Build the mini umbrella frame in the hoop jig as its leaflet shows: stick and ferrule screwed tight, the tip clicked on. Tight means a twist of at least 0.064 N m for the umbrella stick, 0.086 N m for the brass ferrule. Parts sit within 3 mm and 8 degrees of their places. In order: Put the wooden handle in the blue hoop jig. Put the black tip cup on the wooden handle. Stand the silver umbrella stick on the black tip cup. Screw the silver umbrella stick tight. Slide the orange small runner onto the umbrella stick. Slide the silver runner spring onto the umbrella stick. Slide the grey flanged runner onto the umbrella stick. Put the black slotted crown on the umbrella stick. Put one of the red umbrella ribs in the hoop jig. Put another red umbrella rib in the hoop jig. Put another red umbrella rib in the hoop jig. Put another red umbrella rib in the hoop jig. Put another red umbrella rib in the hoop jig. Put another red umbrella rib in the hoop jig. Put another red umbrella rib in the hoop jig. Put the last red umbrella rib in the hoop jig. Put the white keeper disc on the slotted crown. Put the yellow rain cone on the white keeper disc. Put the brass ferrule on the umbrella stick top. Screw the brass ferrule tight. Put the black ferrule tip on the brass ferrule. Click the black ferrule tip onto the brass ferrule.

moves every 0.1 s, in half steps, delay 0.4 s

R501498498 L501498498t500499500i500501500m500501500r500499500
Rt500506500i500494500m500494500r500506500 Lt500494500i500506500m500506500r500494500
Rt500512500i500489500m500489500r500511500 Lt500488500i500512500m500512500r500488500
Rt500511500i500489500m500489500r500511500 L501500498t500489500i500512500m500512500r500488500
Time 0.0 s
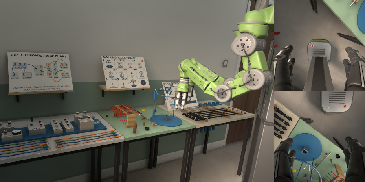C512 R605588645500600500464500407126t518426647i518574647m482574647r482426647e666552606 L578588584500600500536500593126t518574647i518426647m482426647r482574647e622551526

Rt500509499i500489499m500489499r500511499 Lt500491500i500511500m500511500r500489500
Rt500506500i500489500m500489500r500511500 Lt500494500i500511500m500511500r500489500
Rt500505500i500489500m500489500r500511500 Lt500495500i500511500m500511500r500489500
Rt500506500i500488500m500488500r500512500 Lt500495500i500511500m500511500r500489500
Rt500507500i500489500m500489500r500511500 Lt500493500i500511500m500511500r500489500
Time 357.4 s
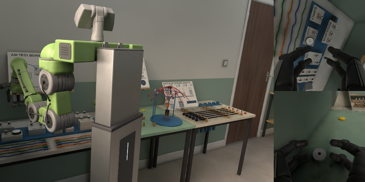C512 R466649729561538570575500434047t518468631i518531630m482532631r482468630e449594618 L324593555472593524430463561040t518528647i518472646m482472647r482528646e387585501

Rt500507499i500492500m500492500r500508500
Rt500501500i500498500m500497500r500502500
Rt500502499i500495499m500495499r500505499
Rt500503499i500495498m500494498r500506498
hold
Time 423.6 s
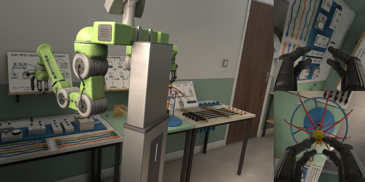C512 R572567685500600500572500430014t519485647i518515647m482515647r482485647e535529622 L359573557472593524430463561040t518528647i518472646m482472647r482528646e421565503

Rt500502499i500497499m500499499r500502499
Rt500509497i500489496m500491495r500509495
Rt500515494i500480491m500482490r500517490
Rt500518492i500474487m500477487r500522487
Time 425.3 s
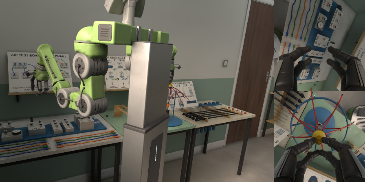C512 R572567691500600500447500415009t519487646i518512646m482505645r482495645e536530627 L359573557472593524430463561040t518528647i518472646m482472647r482528646e421565503

R519496495501624498500e511498501
R518498492502622501500e512500500
R517498487502622501500e511500497
R514498483500624500500e507502495
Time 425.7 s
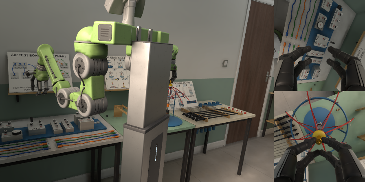C512 R575568693500600500401499488009t519487646i518512646m482505645r482495645e539528629 L359573557472593524430463561040t518528647i518472646m482472647r482528646e421565503

R511498481500624500500e506502494
R507498479500622500500e503504490
R504496477500622500500e501506489
R499498477501624503500e500506488
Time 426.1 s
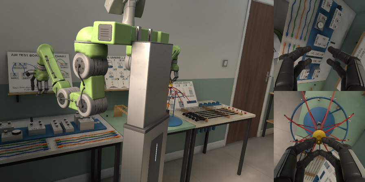C512 R579568692500600500428500570009t519487646i518512646m482505645r482495645e541528629 L359573557472593524430463561040t518528647i518472646m482472647r482528646e421565503

R496498479502624501500e497504489
R490498481500622500500e494506490
R487498483499622502500e492508491
R486498485499624502500e491508492
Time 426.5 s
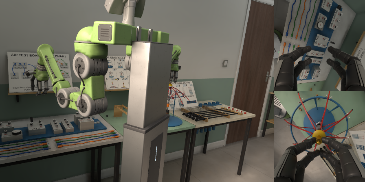C512 R580568688500600500510500600009t519487646i518512646m482505645r482495645e541529626 L359573557472593524430463561040t518528647i518472646m482472647r482528646e421565503

R485498489500614500500e491510495
R490496494500572500500e494508499
R496498495500528500500
hold
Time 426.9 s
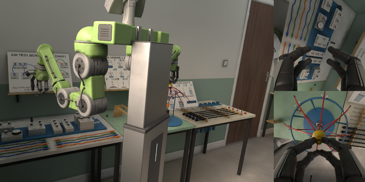C512 R578568685500600500584500554009t519487646i518512646m482505645r482495645e539531624 L359573557472593524430463561040t518528647i518472646m482472647r482528646e421565503

hold
hold
hold
R500496496
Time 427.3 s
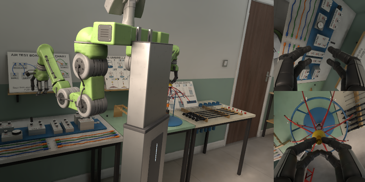C512 R576568684500600500599500513009t519487646i518512646m482505645r482495645e538533623 L359573557472593524430463561040t518528647i518472646m482472647r482528646e421565503

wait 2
Rt500513495i500481492m500484492r500516492
Rt500504499i500493498m500494498r500506498
R500496496t500499500i500501500m500501500r500499500
Rt500499500m500501500r500499500
Rt500498499i500502499m500502499r500498499
Rt500498499i500502499m500502499r500498499
Rt500494500i500505500m500507500r500493500
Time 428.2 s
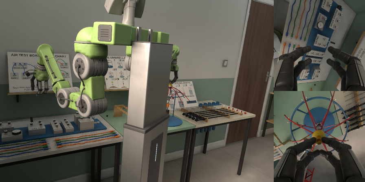C512 R576567684500600500599500514010t519486647i518513647m482506646r482494646e538532623 L359573557472593524430463561040t518528647i518472646m482472647r482528646e421565503

Ri500506500m500510501r500489501
Rt500497500i500504500m500510501r500490501
Rm500507501r500493501
R502498497500492500500t500501500
R508498498500454500500
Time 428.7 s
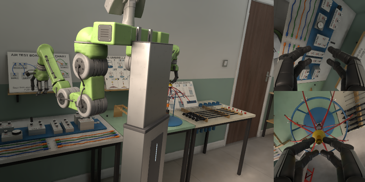C512 R576567684500600500599500514020t519481646i518517647m482511645r482489645e538532623 L359573557472593524430463561040t518528647i518472646m482472647r482528646e421565503

R513498501500412500500r500499500
R516498504502392501500
R514498508502388501500
R510498510500386500500e507486511
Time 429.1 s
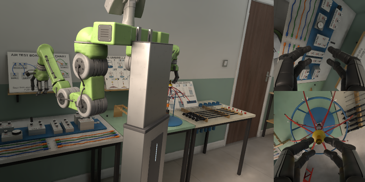C512 R576567684500600500598500519024t519480646i518520646m482519646r482481646e538532623 L359573557472593524430463561040t518528647i518472646m482472647r482528646e421565503

R506498513501386498500e507492516
R504498514501386498500e506492515
R501498514501386498500e504494514
R498498512500386500500e503496515
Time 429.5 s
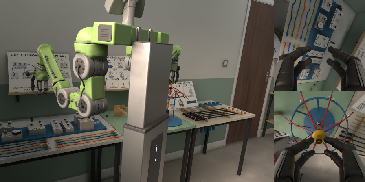C512 R579567686499600500556500583024t519480647i518520646m482520646r482480646e540528623 L359573557472593524430463561040t518528647i518472646m482472647r482528646e421565503

R495498513502388501500e500498512
R491498511502388501500e497498510
R488498509501386498500e495500509
R485496506501386498500e492500507
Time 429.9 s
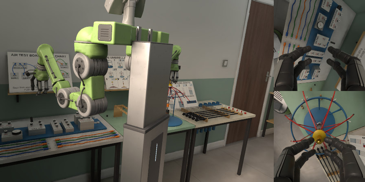C512 R580567690500600500476500597024t519480647i518520646m482520646r482480646e540526626 L359573557472593524430463561040t518528647i518472646m482472647r482528646e421565503

R483498502500386500500e491502504
R482498499500386500500e490504501
R484498496500386500500e490506497
R484498491500386500500e491508495
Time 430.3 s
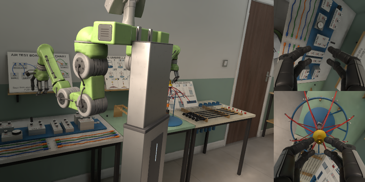C512 R578567692500600500418500557024t519480647i518520646m482520646r482480646e540525628 L359573557472593524430463561040t518528647i518472646m482472647r482528646e421565503

R485498489502388501500e491508492
R487500486500386500500e492506491
R489498482500386500500e493506489
R491498479500386500500e493506489
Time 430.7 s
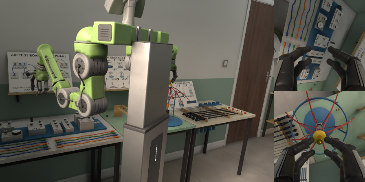C512 R574567693500600500403500478024t519480647i518520646m482520646r482480646e538526628 L359573557472593524430463561040t518528647i518472646m482472647r482528646e421565503

R496498479500386500500e495506488
R500498479500386500500e497504489
R505498480500386500500e499506490 Le499498502
R506498481500386500500e503502490
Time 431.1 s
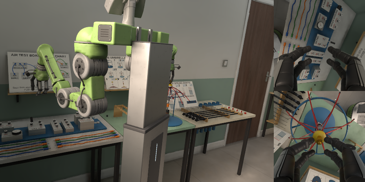C512 R571567690500600500459500409024t519480647i518520646m482520646r482480646e536528626 L359573557472593524430463561040t518528647i518472646m482472647r482528646e421565503

R508498482500394500500t500503500i500498500m500498500r500502500e502496492
R507498488500432500500t500505500i500495500m500496500r500505500e502496497
R504498493500474500500t500505500m500496500e503502502
Rt500505500i500495500m500496500r500505500
